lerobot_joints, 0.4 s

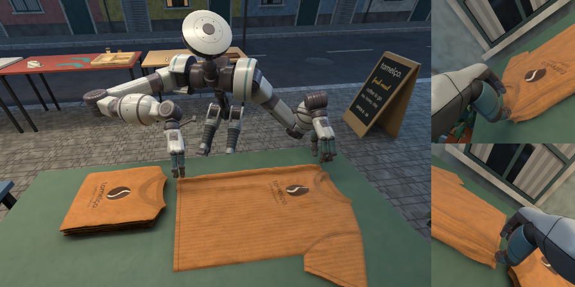R joints 120 40 -83 129 -140 73 -111, 684 34 88, 23 11 -97, 88 40 26, 41, tips 22 27 153, 30 88 154, 6 88 155. L joints 13 38 62 142 49 -91 18, 432 591 92, 24 11 -96, -88 -39 -27, 40, tips 21 -28 153, 30 -88 154, 6 -88 154. Torso joints 272. Base. Camera 1234 371 690, -76 -25 -60, -30 95 -2
{"right_j1.pos": 119.6, "right_j2.pos": 40.2, "right_j3.pos": -83.3, "right_j4.pos": 128.5, "right_j5.pos": -140.3, "right_j6.pos": 72.8, "right_j7.pos": -111.2, "right_grip.pos": 34, "right_thumb_x.pos": 21.7, "right_thumb_y.pos": 27.3, "right_thumb_z.pos": 153.3, "right_index_x.pos": 29.9, "right_index_y.pos": 88.4, "right_index_z.pos": 154.5, "right_middle_x.pos": 5.8, "right_middle_y.pos": 88.0, "right_middle_z.pos": 154.5, "left_j1.pos": 13.3, "left_j2.pos": 37.9, "left_j3.pos": 62.3, "left_j4.pos": 142.1, "left_j5.pos": 49.5, "left_j6.pos": -91.4, "left_j7.pos": 18.0, "left_grip.pos": 34, "left_thumb_x.pos": 21.5, "left_thumb_y.pos": -27.9, "left_thumb_z.pos": 153.3, "left_index_x.pos": 29.5, "left_index_y.pos": -88.3, "left_index_z.pos": 154.4, "left_middle_x.pos": 5.9, "left_middle_y.pos": -88.4, "left_middle_z.pos": 154.0, "t1.pos": 271.9, "forward.pos": 0.0, "left.pos": 0.0, "turn_left.pos": 0.0}

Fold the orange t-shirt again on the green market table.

{"right_j1.pos": 119.8, "right_j2.pos": 40.1, "right_j3.pos": -83.1, "right_j4.pos": 128.4, "right_j5.pos": -139.9, "right_j6.pos": 72.8, "right_j7.pos": -111.4, "right_grip.pos": 34, "right_thumb_x.pos": 21.6, "right_thumb_y.pos": 27.1, "right_thumb_z.pos": 153.1, "right_index_x.pos": 29.8, "right_index_y.pos": 88.7, "right_index_z.pos": 154.5, "right_middle_x.pos": 5.8, "right_middle_y.pos": 88.4, "right_middle_z.pos": 154.6, "left_j1.pos": 13.9, "left_j2.pos": 38.1, "left_j3.pos": 62.3, "left_j4.pos": 141.8, "left_j5.pos": 49.6, "left_j6.pos": -91.9, "left_j7.pos": 17.9, "left_grip.pos": 34, "left_thumb_x.pos": 21.3, "left_thumb_y.pos": -27.3, "left_thumb_z.pos": 153.0, "left_index_x.pos": 29.8, "left_index_y.pos": -88.5, "left_index_z.pos": 154.5, "left_middle_x.pos": 6.0, "left_middle_y.pos": -89.1, "left_middle_z.pos": 154.0, "t1.pos": 271.2, "forward.pos": 0.0, "left.pos": 0.0, "turn_left.pos": 0.0}
